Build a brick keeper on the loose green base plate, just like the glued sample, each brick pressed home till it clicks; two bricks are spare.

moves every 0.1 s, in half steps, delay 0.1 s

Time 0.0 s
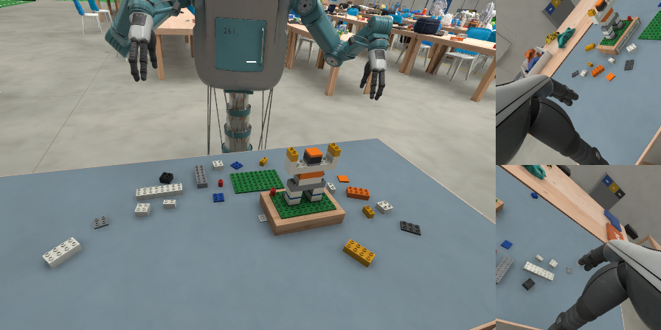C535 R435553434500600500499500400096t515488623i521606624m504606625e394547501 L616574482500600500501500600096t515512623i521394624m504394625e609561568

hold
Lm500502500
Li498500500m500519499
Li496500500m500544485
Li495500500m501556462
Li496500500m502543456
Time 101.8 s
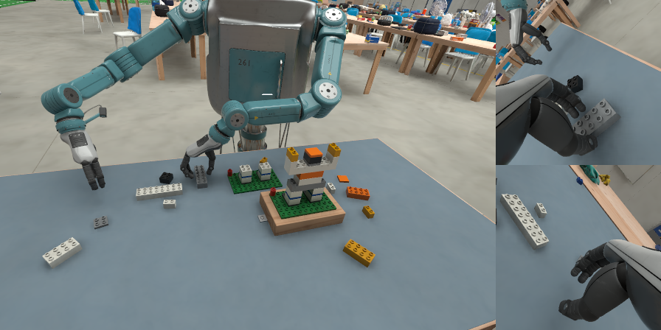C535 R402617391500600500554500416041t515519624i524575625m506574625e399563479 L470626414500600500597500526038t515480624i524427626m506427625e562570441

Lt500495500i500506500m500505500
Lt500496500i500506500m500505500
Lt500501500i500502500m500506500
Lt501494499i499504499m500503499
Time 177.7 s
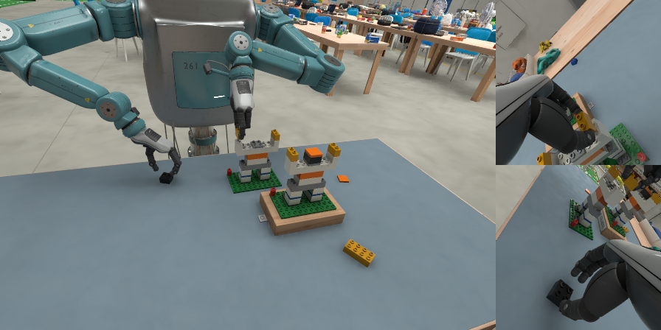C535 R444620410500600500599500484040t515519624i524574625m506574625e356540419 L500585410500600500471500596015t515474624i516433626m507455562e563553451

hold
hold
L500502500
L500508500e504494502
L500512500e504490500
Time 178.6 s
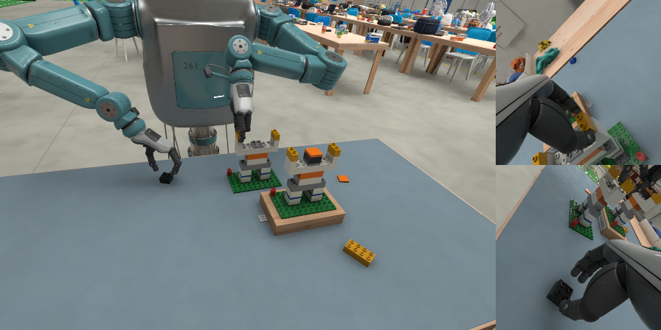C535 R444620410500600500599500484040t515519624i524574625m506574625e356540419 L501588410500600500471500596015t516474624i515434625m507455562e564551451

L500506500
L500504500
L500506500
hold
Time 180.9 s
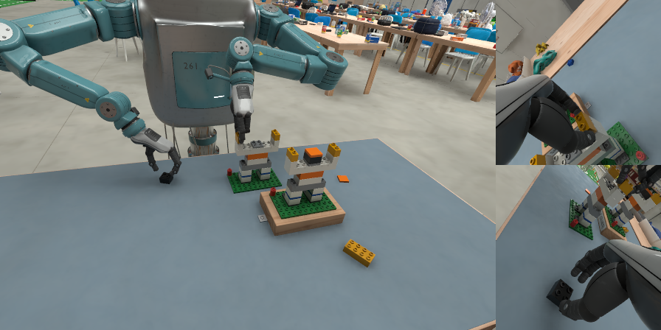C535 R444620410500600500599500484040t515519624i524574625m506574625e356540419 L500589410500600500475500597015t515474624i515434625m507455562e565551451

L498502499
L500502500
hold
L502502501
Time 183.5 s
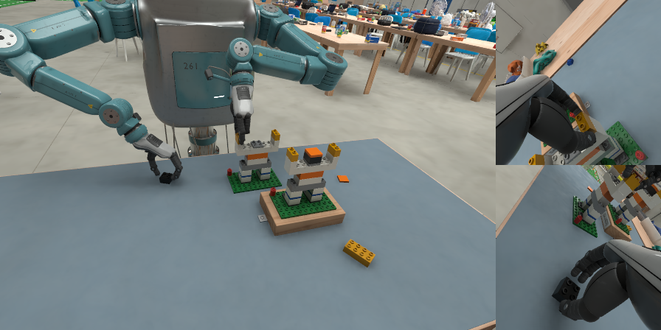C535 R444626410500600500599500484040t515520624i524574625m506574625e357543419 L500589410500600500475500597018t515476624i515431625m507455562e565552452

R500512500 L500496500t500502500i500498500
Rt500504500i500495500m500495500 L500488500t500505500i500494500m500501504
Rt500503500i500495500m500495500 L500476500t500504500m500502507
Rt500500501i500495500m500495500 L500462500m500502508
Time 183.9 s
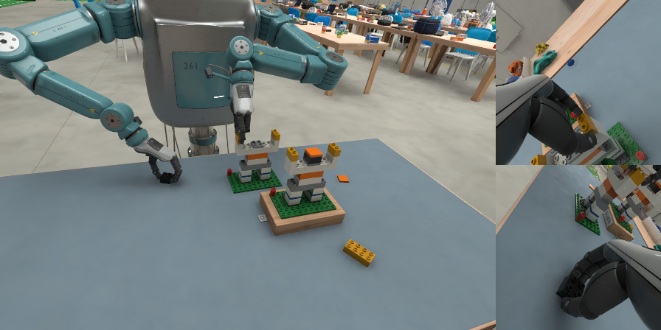C535 R444627410501600500599500484030t515524624i524568625m506568626e358544419 L500587410500600500475500597024t515480624i515427625m507456566e565550451

Rt500504499i500498499m500498499 L500452500t500501500m499501507e501462487
Rt501516496i499494498m500494497 L500458500m499499505e503456488
Rt503528491i498490497m500490495 L500472500e503466493
Rt503529490i498487496m499487495 L500488500m500499502e502482496
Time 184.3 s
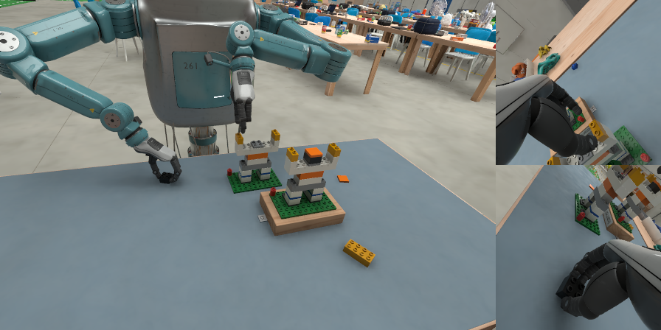C535 R444627410500600500599500484027t515525624i524567625m506567625e358544419 L500578410500600499475501597025t515481624i515425625m506457573e565543449

Rt503529490i498486496m499486495 Li500501500
Ri498485496
hold
hold
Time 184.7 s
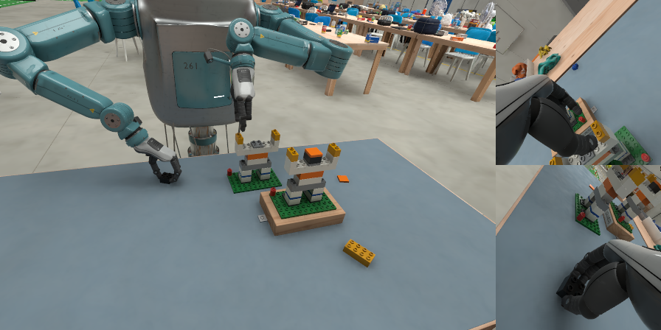C535 R444627410500600500599500484026t515526624i523567625m506567625e358544419 L500578410500600500475500597025t515481624i515425626m506456574e565542449

Lt500503501i500496501
Lt500512502i500485502
Lt500522501i500477500
Lt500525499i500477498
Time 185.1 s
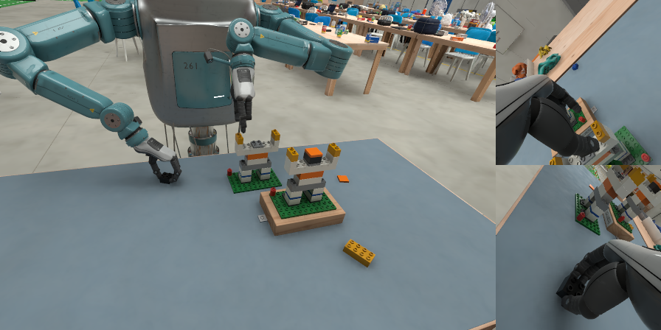C535 R444627410500600500599500484026t515526624i523567625m506567625e358544419 L500578410500600500475500597043t515492626i515411627m506456574e565542449

Lt500520497i501483496
hold
hold
hold
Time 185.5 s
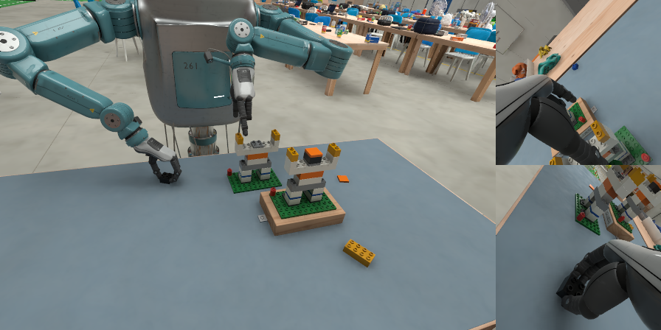C535 R444627410500600500599500484026t515526624i523567625m506567625e358544419 L500578410500600500475500597071t515511623i515395624m506456574e565542449

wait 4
Rt502528490
hold
hold
hold
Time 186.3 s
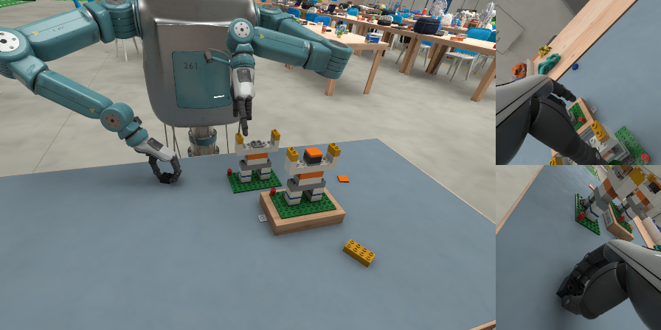C535 R444627410500600500599500484026t515526624i523567625m506567625e358544419 L500578410500600500475500597072t515512623i516394623m506456574e565542449

R500488500500502500500 L506486501500502500500t500499501i499506502e508478501
R500474500500504500500 L514474502t500493501i499514502e519460506
R503456499500512500500 L537474505500504500500t500488501i500518497e540466524
R508442501500518500500 L558486506t500486501i500513495e557484545
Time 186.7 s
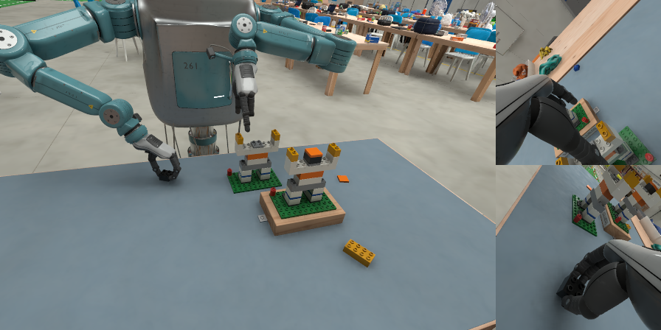C535 R444622410501600500598499480026t515526624i523567625m506567625e356543420 L504574411500600500476501597060t515507624i515408625m506456574e569537451

R521422503500526500500 L580504507502506501500i500510488
R534406502500532500500 L593520508502508501500i501510485
R548404501500536500500 L598532511500506500500t500499497i501511488
R560410503500536500500e555486455 L596538510500506500500t501496494i501503494
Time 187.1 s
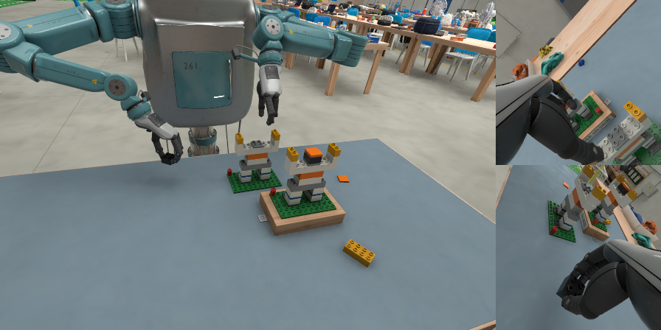C535 R451604410501600500591500459026t515526624i523567625m506567625e357540418 L523577413500600500481500598042t515496624i516423609m506456574e584538468

R573420504500536500500e581484440 L594542509500506500500t501490486i501503498
R583430506500536500500e601488435 L594544509500506500500t500489484i500502500
R589440507500536500500e621488440 L592548510500508500500t500490487
R593446507500536500500e635486448 L590550509498508499500t499498500i500503500
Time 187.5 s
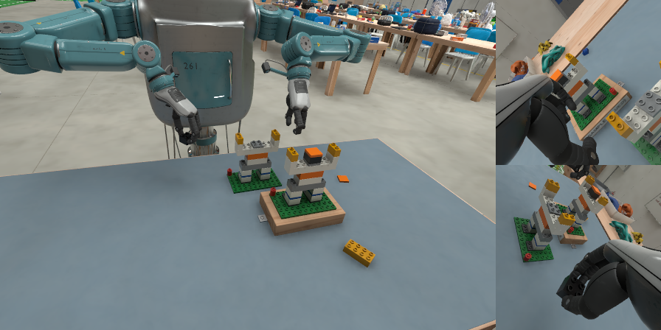C535 R468588412501600500577500436026t515526624i523567625m506567625e378537406 L543587415500600500486500599028t516484609i516426608m506456574e593538489

R599454504500536500500e642488462 L588552509498506499500t500496502i501507498m500500498
R602464506500534500500e646486477 L588554509500506500500t500498498i500499500m500500501
R604474507498534499500 L587556510500506500500t501499495i500498500m500500501
R606482508498536499500 L585558510500506500500m500500501
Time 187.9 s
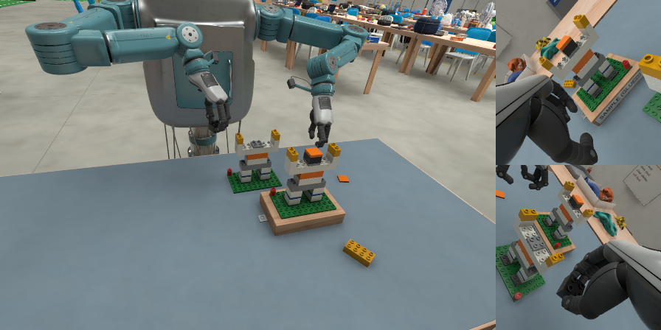C535 R489580413500600500558500419026t515526624i523567625m506567625e409534400 L561598417500600500491500600024t516481608i517428607m506456574e596537504

R607492506500536500500 L584558509500506500500t501499499
R602506506500534500500e625502534 L582562508500506500500
R581526505498528499500t501528490i499485495e596510534 L580564507500506500500
R553542504498522499500e564518528 L576566507498506499500
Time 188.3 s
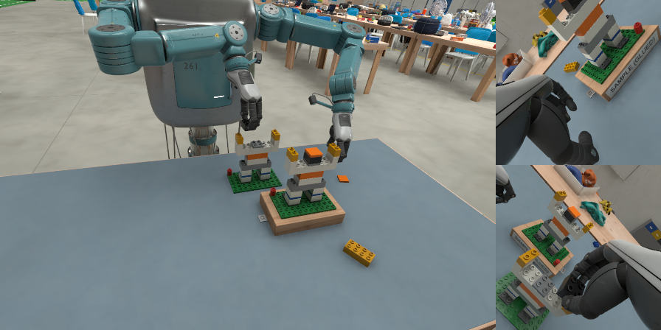C535 R510581414500600500536500407026t515526624i523567625m506567625e434535406 L579611419500600501496499600024t517480607i517426607m506456574e596538509

R524542500498512499500 L560562507498506499500
R507530499 L544552504500504500500
R500516500 L527540503500504500500
L514528502
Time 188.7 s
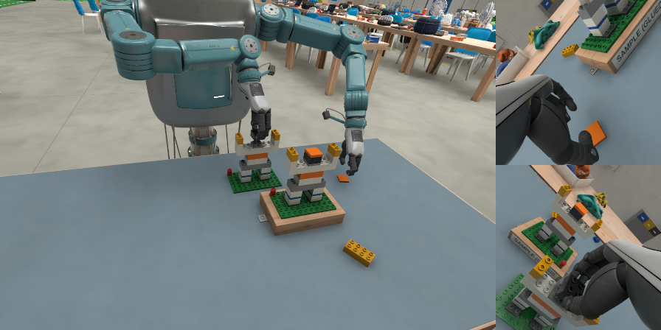C535 R513588414500600500531500405026t514526624i524566625m506567625e438538409 L589623420500600500499500600024t517480607i517426607m506456574e595540507

R500502500 L506516501
R500502500
hold
hold
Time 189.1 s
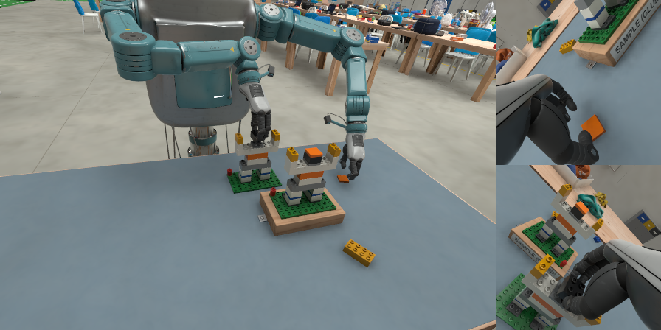C535 R513588414500600500531499405026t514526624i524566625m506567625e438539409 L590625420500600500500500600024t517480607i517426607m506456574e595541507

R500506500500506500500t504528490i498486496
R502510501500510500500
R502512501500508500500
R502510501500506500500
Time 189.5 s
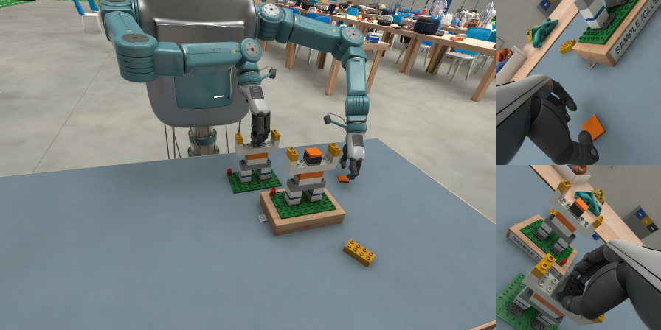C535 R514590415500600500526500404026t514526624i524566625m506567625e440540410 L590625420500600500500500600024t517480607i517426607m506456574e595541507

R500508500
R500506500
R500508500
R500510500
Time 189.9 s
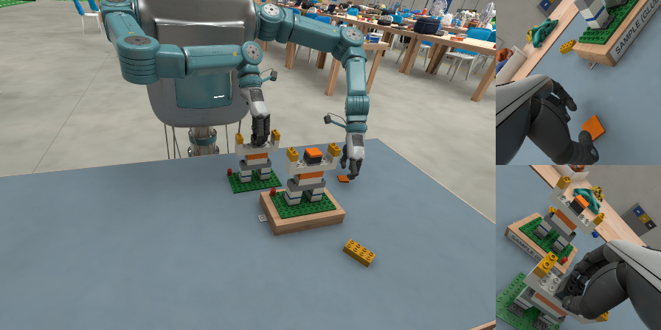C535 R514592415500600500525500403026t514526624i524566625m506567625e440541410 L590625420500600500500500600024t517480607i517426607m506456574e595541507

R500512500
R500516500 L500500500
R499520502
R499518502
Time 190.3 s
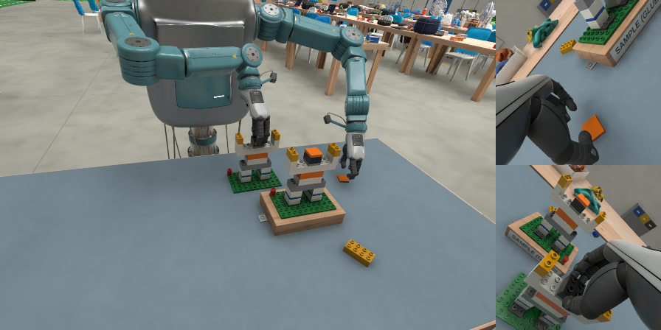C535 R514593415501600499525499403026t514526624i524566625m506567625e440542410 L590625420500600500500500600024t517480607i517426607m506456574e595541507

R497518501
hold
hold
R500508500t502515496i499493498m500493497 L502516501
R500502500t500500501i500499500m500499500 L503530503
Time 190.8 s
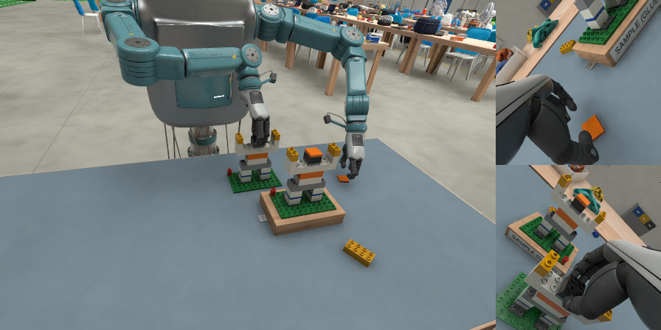C535 R514593415501600499525499403026t514526624i524566625m506567625e440542410 L590626420500600500500500600024t517480607i517426607m506456574e595541506

R500500500t500499500i500501500m500501500 L501532503
Rt500499500i500502500m500502500 L501526503t500497500i500502501
Rt500499499i500502500m500502500 L500518500t500494500i500505501
R499500502t500498500i500503500m500502500 L500510500i500505500
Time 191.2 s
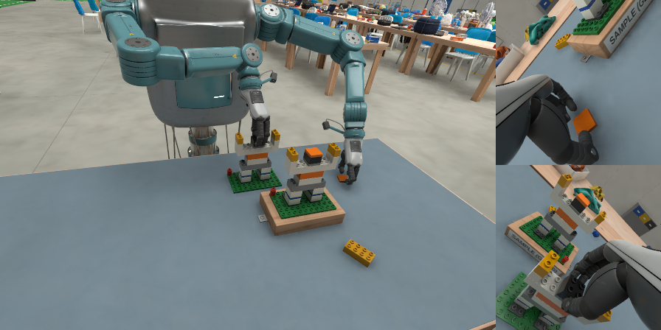C535 R514593415500600500525500403031t514524624i524569625m506569625e440542410 L590632421500600500500500600021t517478607i517428608m506456574e595544505

R500492500t501495500i500506500m500506500 Li501505500
R500484500i500505500m500505500 Li501506500
R500474500t501497500m500503500
R500470500 Lt500501499i500502499
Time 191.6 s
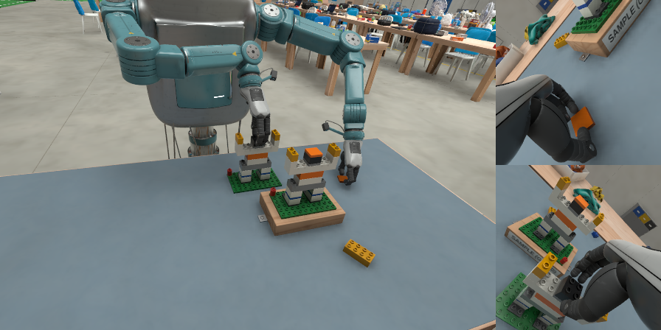C535 R514589415500600500525500403040t514519624i524574625m506574625e440540410 L590632421500600500500500600016t517475607i517433609m506456574e594544505

R500474500 Lt501496498i501505497m500500498
R500482500 Lt501491496i502509495m500500497
R500490500 Lt501489496m500500497
Re499490497 Lt501487496i502512495m500500497
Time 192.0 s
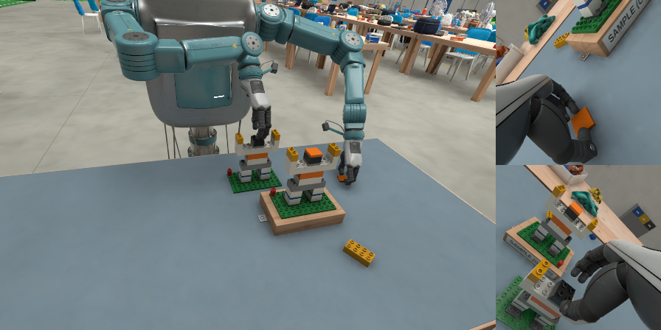C535 R514585415500600500525500403040t514519624i524574625m506574625e440538410 L590632421500600500500500600016t518475607i518433608m506456572e594544505

Lt500488495m500500497
Lm500500497
Lm500500497
hold
